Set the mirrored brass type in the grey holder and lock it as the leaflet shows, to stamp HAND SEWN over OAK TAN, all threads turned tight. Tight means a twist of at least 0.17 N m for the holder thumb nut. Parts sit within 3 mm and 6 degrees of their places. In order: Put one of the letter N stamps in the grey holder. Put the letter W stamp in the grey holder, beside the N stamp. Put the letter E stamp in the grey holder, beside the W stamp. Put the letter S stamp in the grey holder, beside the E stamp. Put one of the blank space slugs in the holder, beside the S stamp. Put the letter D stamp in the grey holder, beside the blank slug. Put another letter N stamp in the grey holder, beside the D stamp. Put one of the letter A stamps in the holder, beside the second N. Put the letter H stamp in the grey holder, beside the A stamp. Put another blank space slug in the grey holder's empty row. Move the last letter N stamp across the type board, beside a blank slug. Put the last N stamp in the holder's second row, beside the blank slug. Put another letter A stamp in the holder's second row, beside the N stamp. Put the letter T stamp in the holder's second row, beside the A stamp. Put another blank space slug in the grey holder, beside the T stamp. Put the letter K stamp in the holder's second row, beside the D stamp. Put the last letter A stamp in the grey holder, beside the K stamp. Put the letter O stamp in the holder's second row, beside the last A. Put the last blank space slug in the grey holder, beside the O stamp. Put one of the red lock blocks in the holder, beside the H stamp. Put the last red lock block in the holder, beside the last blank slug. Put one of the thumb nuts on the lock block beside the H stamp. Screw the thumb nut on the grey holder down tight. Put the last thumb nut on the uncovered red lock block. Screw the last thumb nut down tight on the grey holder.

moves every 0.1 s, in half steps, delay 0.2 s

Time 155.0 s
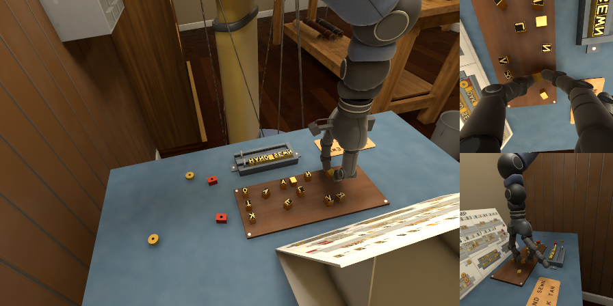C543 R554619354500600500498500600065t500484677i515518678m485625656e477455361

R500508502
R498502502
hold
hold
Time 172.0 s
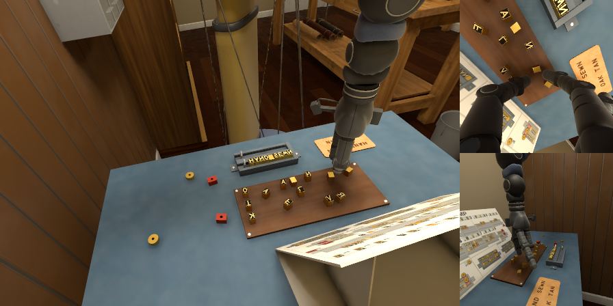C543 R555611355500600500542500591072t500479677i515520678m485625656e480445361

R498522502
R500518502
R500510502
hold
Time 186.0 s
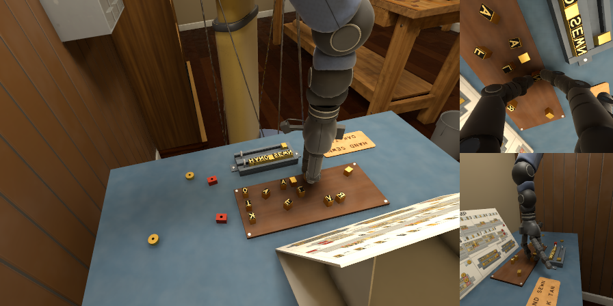C543 R540622356500600500528500596064t500484677i515516679m485625656e481443361

R498466504
R500450504
R497442510500498500500
R484446532
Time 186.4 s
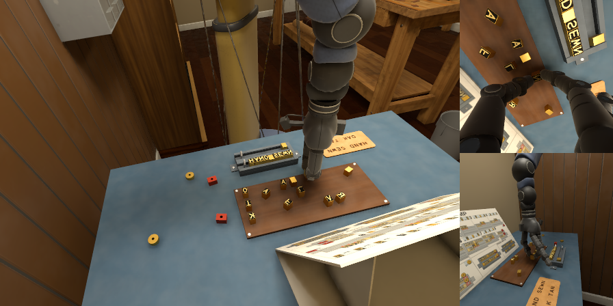C543 R540618357500600500528500596064t500484677i515516679m485625656e482439361

R469460557
R461476576
R456490585500498500500
R458500586
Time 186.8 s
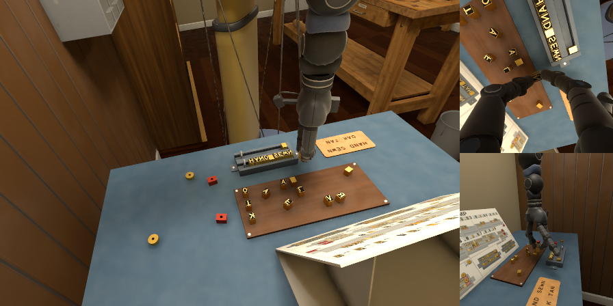C543 R536608365500600499527501596064t500484677i515516678m485625656e484426363

R460504578
R471514557502498500500
R479522538
R490522519
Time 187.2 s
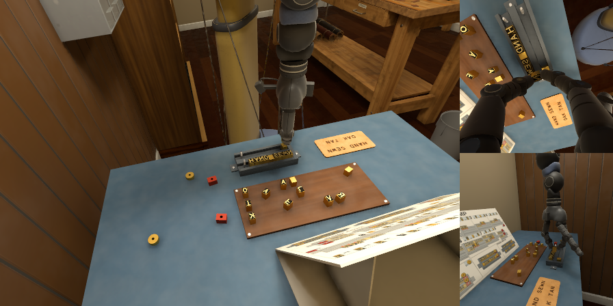C543 R527608382499600499525501597064t500484677i515516678m485625656e485422364

R497516508
R500508502
hold
hold
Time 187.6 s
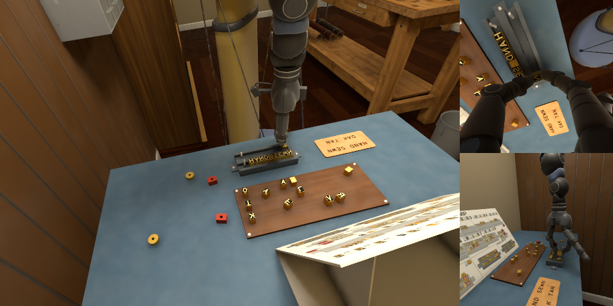C543 R526613385499600500525500597064t500484677i515516678m485625656e483428363

hold
hold
R498506502500498500500
R496516503500496500500
R498518504
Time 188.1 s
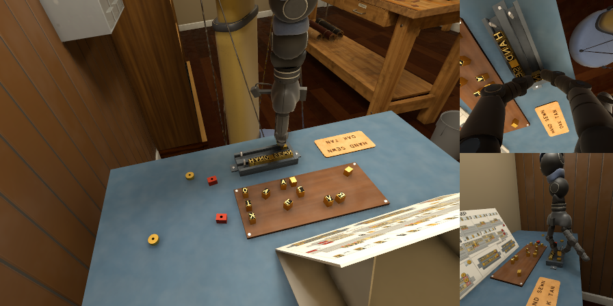C543 R526614385499600500525500597064t500484677i515516678m485625656e483428363

R500514504
R500508502
R502504502
R504502502
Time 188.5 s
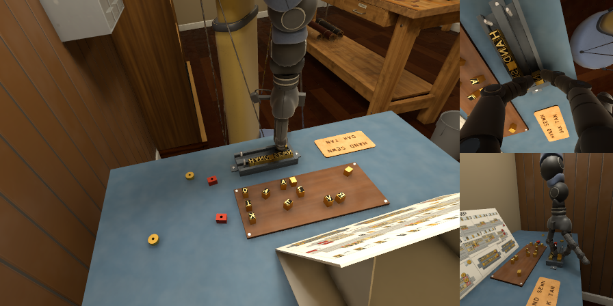C543 R525618385499600501523500597064t500484677i515516678m485625656e482432362

R505502505498500498500
R505502505
R503502504
hold
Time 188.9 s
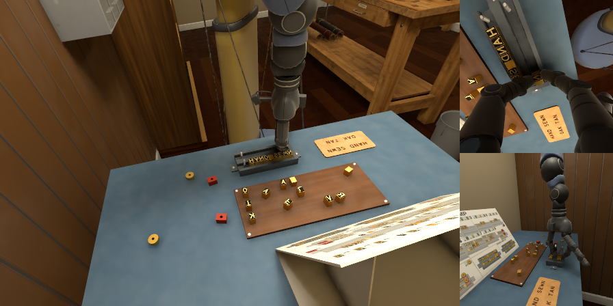C543 R526619385500600500523500597064t500484677i515516678m485625656e482434362

Rt500501500i500498500
Ri500497499
Ri500496499
Ri500494497
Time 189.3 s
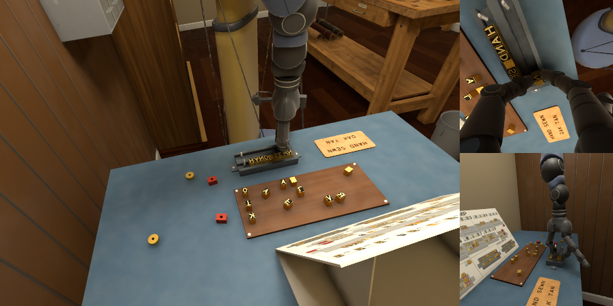C543 R527619385500600500523500597065t500484677i515516679m485625656e482435362

Rt500491500i500499499
Rt500485499i500501499
Rt500486498i500503499
Rt500483500i500505500
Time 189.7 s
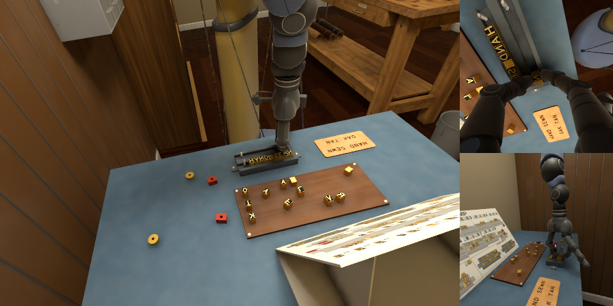C543 R527619386500600500523500597067t500481676i515516679m485625656e482435362

Rt500484503i500503501
Rt500486506i500500501
Rt500491507
Rt500492506
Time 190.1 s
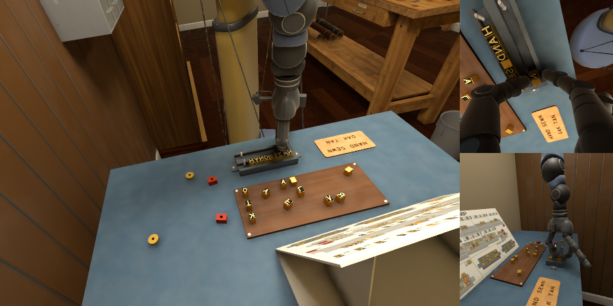C543 R527619387500600500523500597075t500476673i515520679m485625656e482435362

hold
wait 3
R500496496
R500490498
R500478498
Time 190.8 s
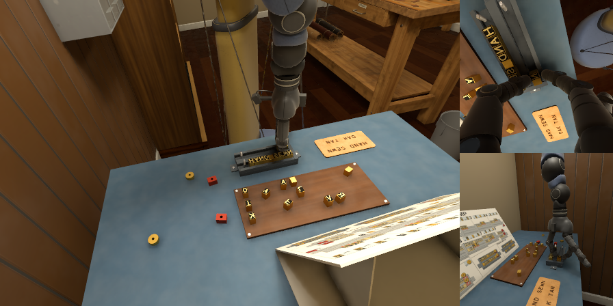C543 R527619386500600500523500597072t500478677i515519679m485625656e482435362

R499466494500496500500t500491503
R494462485500480500500t500492503
R489466476500458500500t500495503
R482476466500436500500i500501500
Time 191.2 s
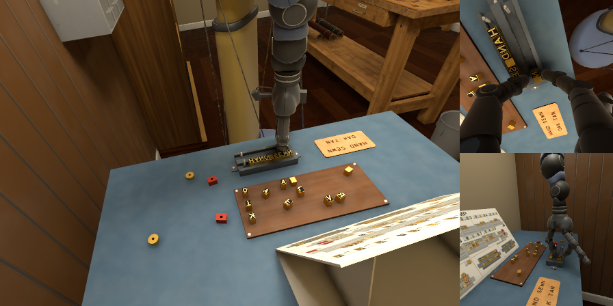C543 R527615386500600500522500597077t500472679i515519679m485625656e483430363

R475486453500420500500e520468502
R472494448498414500500e524476499
R474496447498412500500i500501499
R474496447500410500500
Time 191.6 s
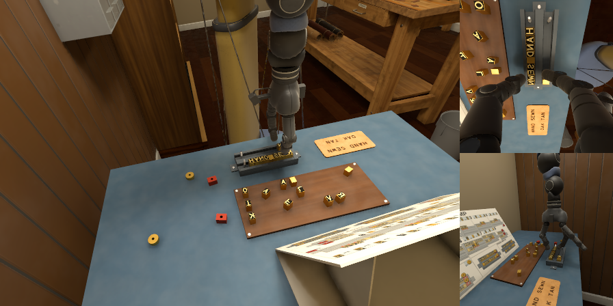C543 R523610378500600500477500597083t500467682i515519679m485625656e486421364

R474496449500412500500
R474498447500412498500i500501500
R474498445498410498500
R472498446498410500500e525500495
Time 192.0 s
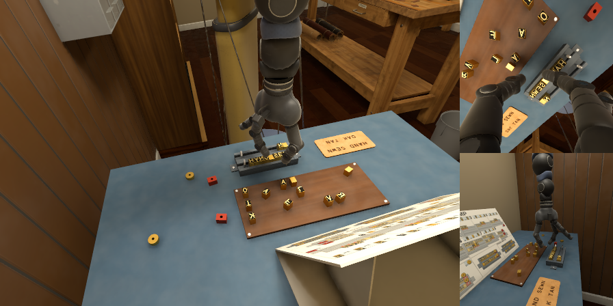C543 R518610366499600500422499562083t500467682i515520678m485625656e491417364

R474500449498412500500e527504493
R477506453500420500500
R482514464500436500500
R487520476498458500500
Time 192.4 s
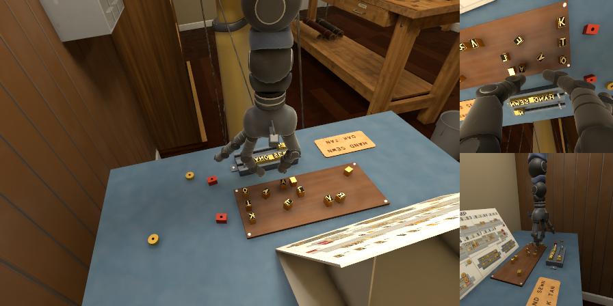C543 R512611353500600500400500499083t500467682i515520678m485625656e497415363

R493518491498480500500
R496514498
hold
R500498504500500500500
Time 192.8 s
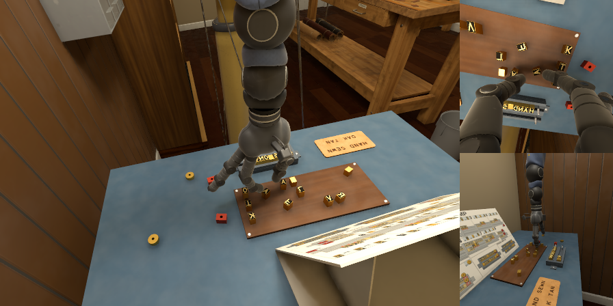C543 R509615347500600500406500465083t500467682i515520678m485625656e498419361

hold
hold
R500498502
hold
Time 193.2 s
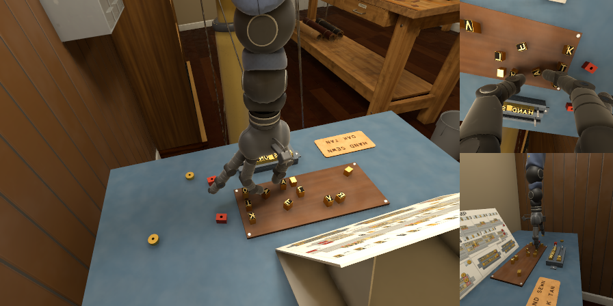C543 R509616347500600500406500465083t500467682i515520678m485625656e498420361

hold
Rt500500498
Rt500507496
Rt500509496
Rt500509497
Rt500505498
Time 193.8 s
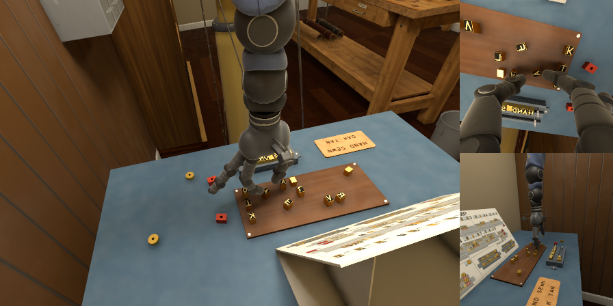C543 R509616347500600500406500465080t500471679i515520678m485625656e497420361

hold
Rt500501499
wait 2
R500504502
R500510500500498500500
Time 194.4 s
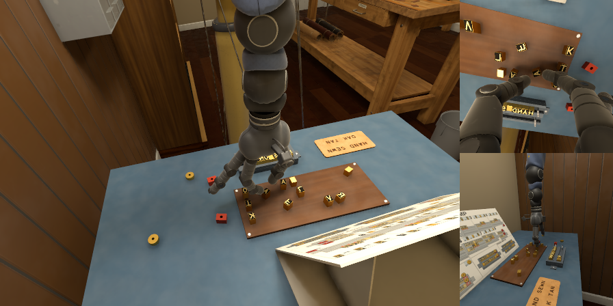C543 R509616347500600500406500465073t500478677i515520678m485625656e497420361

R500516500
R498518500
R498516502
R500510502
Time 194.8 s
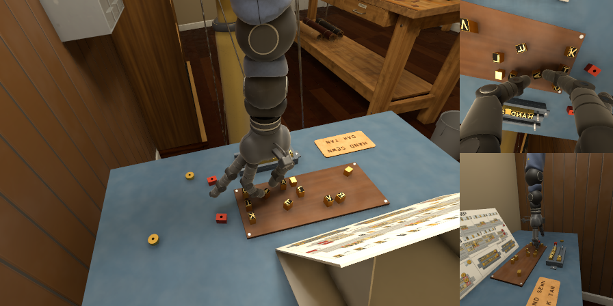C543 R509619347499600500407500464073t500478676i515520678m485625656e496423361

hold
R500500504
hold
hold
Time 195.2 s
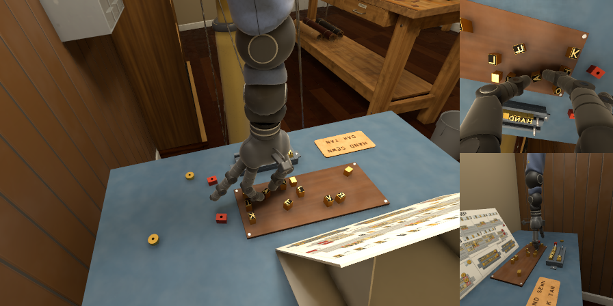C543 R509622346499600500407500464073t500478676i515520678m485625656e495426360

hold
Rt500506500i500494500
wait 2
Rt500503500i500497500
Rt500505500i500495499
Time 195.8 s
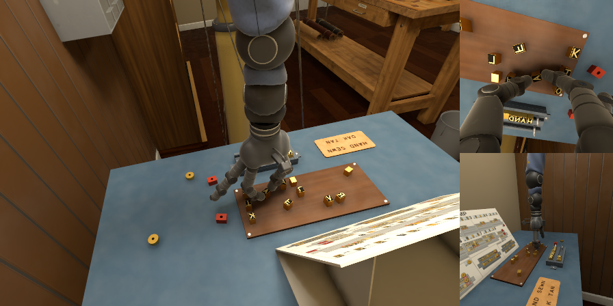C543 R509622347499600500407500464067t500482677i515517678m485625656e495426360

Rt500506499i500493499
Rt500507499i500491498
Rt500507498i500489497
Rt500507497i500488495
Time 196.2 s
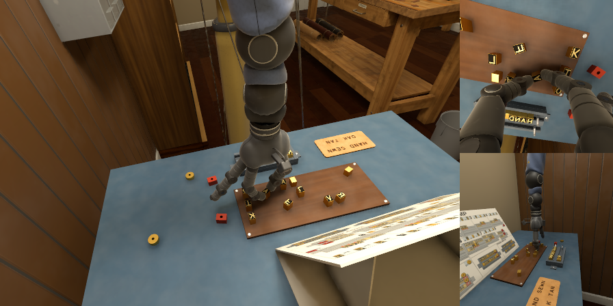C543 R509622347499600500407500464065t500483677i515517679m485625656e495426360

Rt500507496i500486494
hold
hold
R500482502
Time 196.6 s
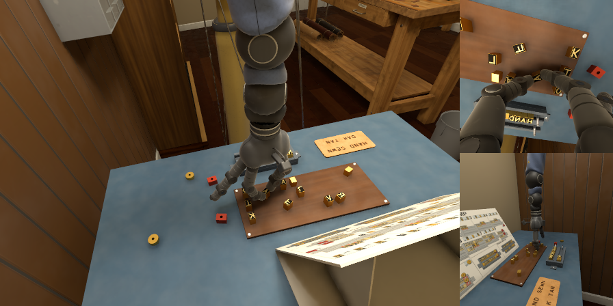C543 R509622347499600500407500464064t500484677i515516679m485625656e495426360

R500466502
R500452504498502500500
R501444508500508500500
R507448525500534498500
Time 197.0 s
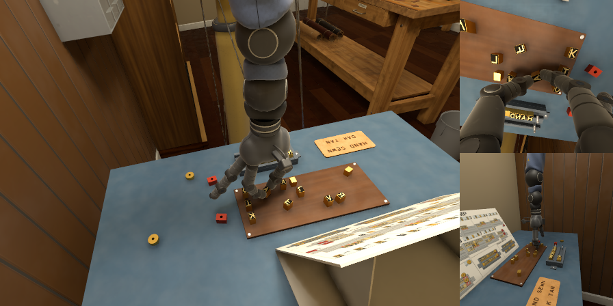C543 R509619346500600500407500464064t500483677i515515679m485625656e496423361

R511460542500564500500
R514476552500582500500e485492506
R517488556500592500500
R519496559502594500500
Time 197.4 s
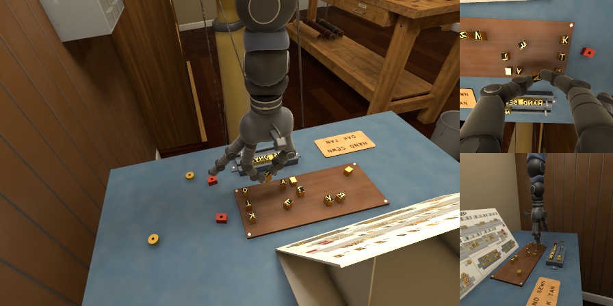C543 R511609351500600500401500490064t500483677i515515679m485625656e497413364

R519496559502594500500
R517496556500592500500
R517496558500590500500
R517498558500590500500
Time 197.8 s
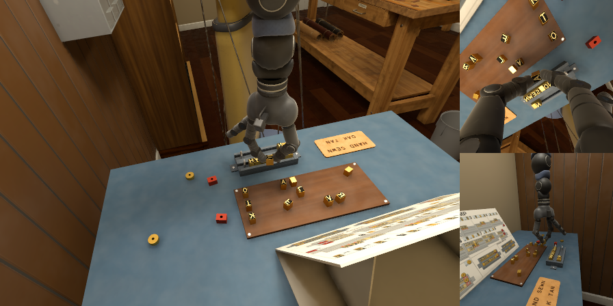C543 R515607363500600500418500557064t500483677i515515679m485625656e492413365

R519500557500590500500
R518502553502586500500
R514504550502578500500
R511510542500564502500
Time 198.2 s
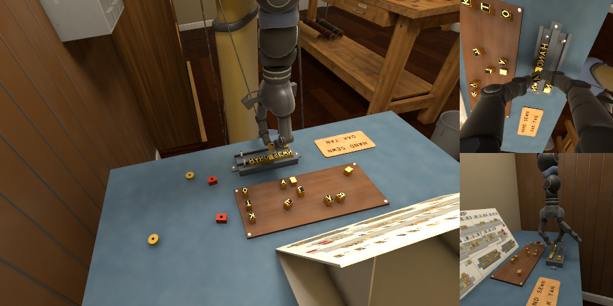C543 R519608375500600500473501596064t500483677i515515679m485625656e487416365

R509518529500546502500
R504522517500526500500
R501518508500510500500
R500508504
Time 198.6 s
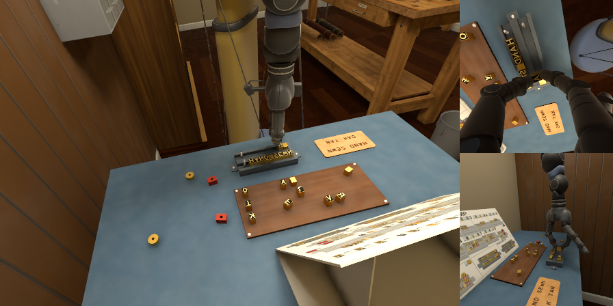C543 R522610384500600500521500598064t500483677i515515679m485625656e483423364

hold
hold
hold
R500498502
hold
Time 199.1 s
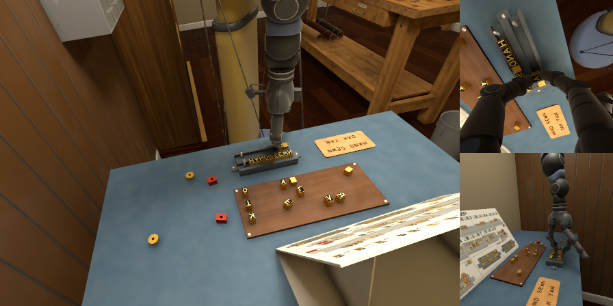C543 R522613384499600500525500597064t500483677i515515679m485625656e483426363

hold
hold
R498508504500498500500
R498520504500496500500
R500522502
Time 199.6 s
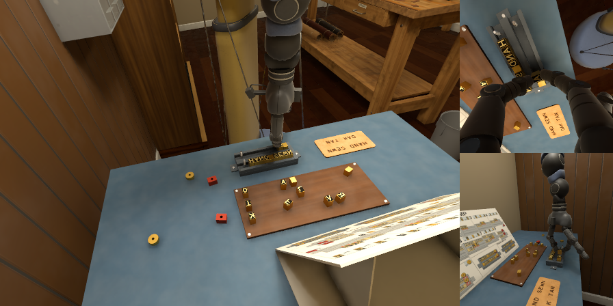C543 R522613384499600500525500597064t500483677i515515679m485625656e483427363

R500516502
R500506502
R500500502
R502502502t500501500i500499499
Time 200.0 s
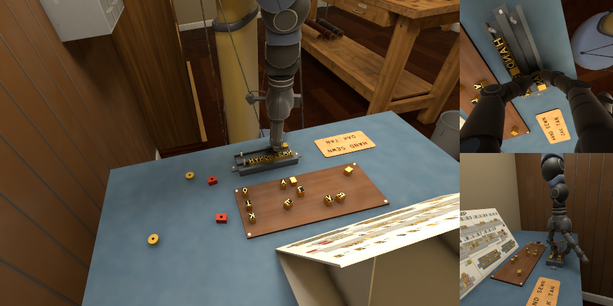C543 R522618384499600500523500597064t500483677i515515679m485625656e481432363

R504504502i500498499
R503504504i500496498
R503502504i500493497
Rt500502500i500491496
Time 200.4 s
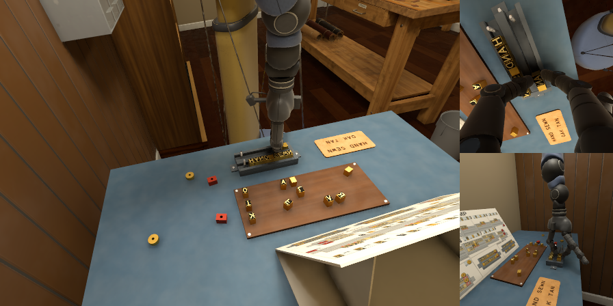C543 R523619384499600500523500597065t500484677i515517679m485625656e481433362

Ri500489495
hold
R500498502500498498500
hold
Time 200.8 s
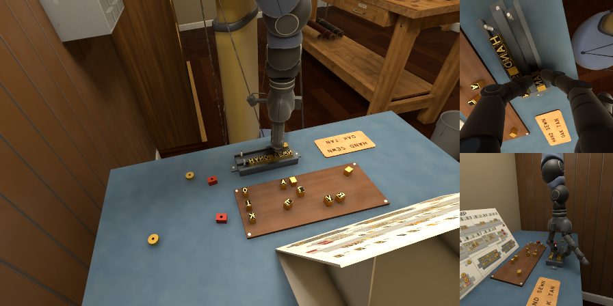C543 R523619385499600500523500597065t500483677i515516678m485625656e481434362

R500498502500500500500
hold
hold
hold
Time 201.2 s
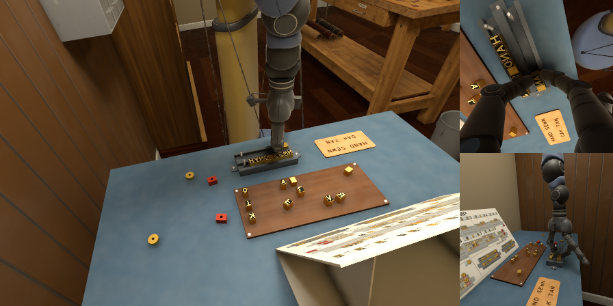C543 R523619385500600500523500597065t500483677i515516678m485625656e481434362

hold
Rt500489500i500507500
Rt500485499i500511500
Rt500486498i500511499
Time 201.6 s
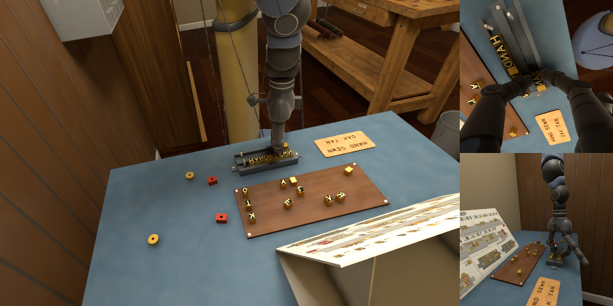C543 R523619385500600500523500597065t500483677i515515678m485625656e481434362

Rt500483500i500506500
Rt500483503i500498500
Rt500484506i500495501
Rt500492507i500494501
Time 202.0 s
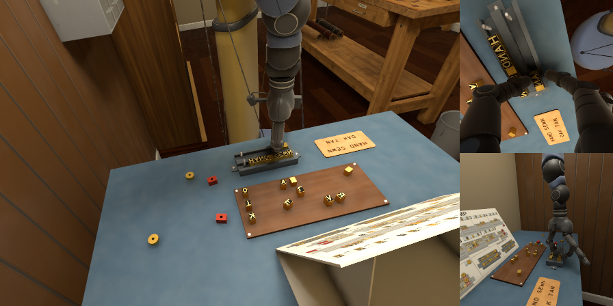C543 R523619386500600500523500597076t500477673i515525677m485625656e481434362

Rt500493506i500496500
hold
hold
R500502496t500491503
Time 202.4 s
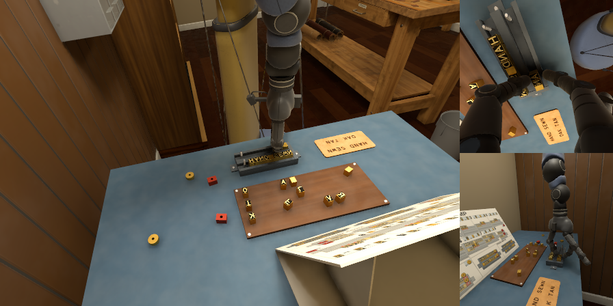C543 R523619386500600500523500597072t500478677i515520678m485625656e481434362

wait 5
R500496498
R500490498
R500478498
R498466496498496500500
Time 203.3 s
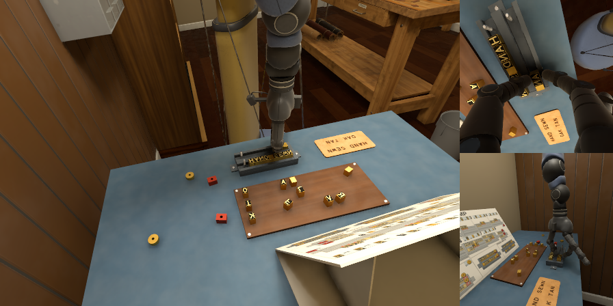C543 R523619385500600500523500597072t500478677i515520678m485625656e481434362

R490460481498484500500
R482464466500468500500e521446507
R470476446500446500500i500500501
R462488429500430500500
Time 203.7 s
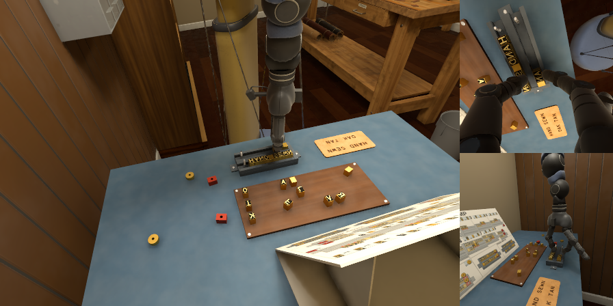C543 R523613383500600500518500598079t500471680i515520678m485625656e483426363

R456494416500420498500i500501500
R452496412500416498500
R450496409500414500500
R450496409498412500500
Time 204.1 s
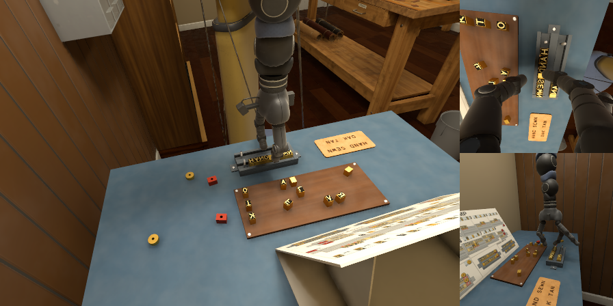C543 R515610368500600500469500595080t500470680i515520678m485625656e487417365

R454500414498416500500
R459504425498426500500e519516490
R467512442498442500500
R475518459498458500500
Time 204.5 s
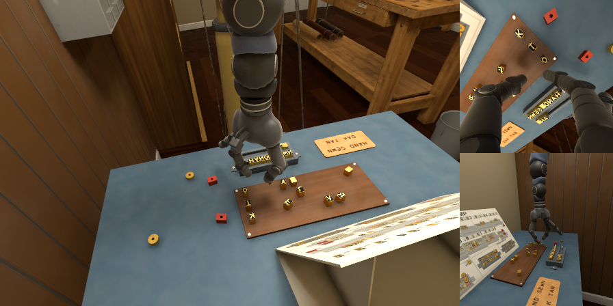C543 R504611349500600500418500557081t500470680i515520678m485625656e491415364

R486518480498478500500
R495514493498492500500
R500508502
hold
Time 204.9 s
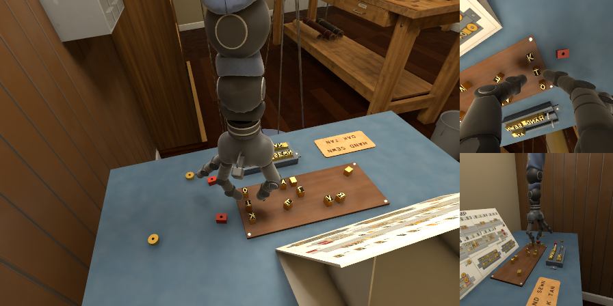C543 R499614338500600500404500527081t500470680i515520678m485625656e493419362

hold
R500498502
R500498502
hold
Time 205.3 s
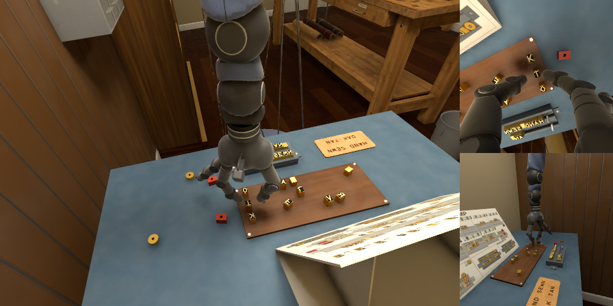C543 R499616338500600500404500527081t500470680i515520678m485625656e493421362

hold
Rt500503499
Rt500506498
Rt500507497
Rt500506498
hold
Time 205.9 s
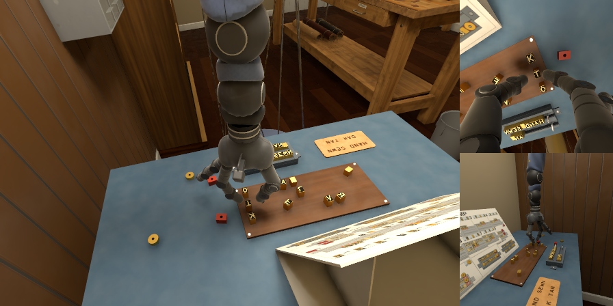C543 R499616338500600500404500527077t500473679i515520678m485625656e493421362

hold
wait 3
R498504502
R498510502
R500516504
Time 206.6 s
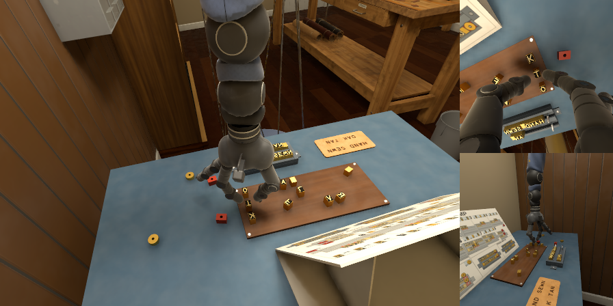C543 R499616338500600500404500527073t500478677i515520678m485625656e493421362

R500518504
R500516504
R500510502
hold
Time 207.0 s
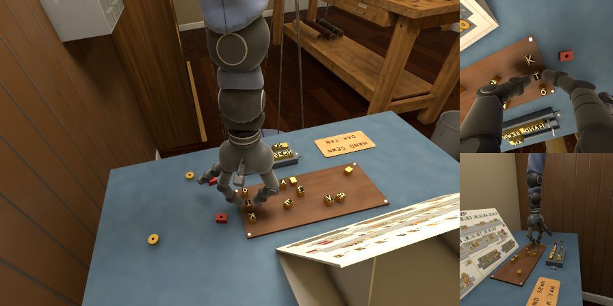C543 R499620338500600500404500527073t500478677i515520678m485625656e491425361

R500500502
hold
hold
hold
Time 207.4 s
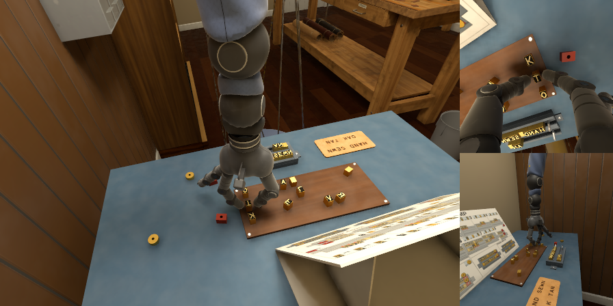C543 R499622338500600500404500527073t500478677i515520678m485625656e491427361

Rt500508500i500492501
hold
Ri500493500
hold
Rt500504499i500495498
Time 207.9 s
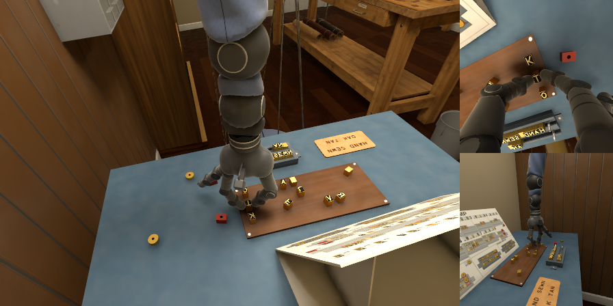C543 R499622338500600500404500527064t500484677i515515679m485625656e491427361

Rt500505498i500493497
Rt500506497i500492497
Rt500506496i500490496
Ri500489496
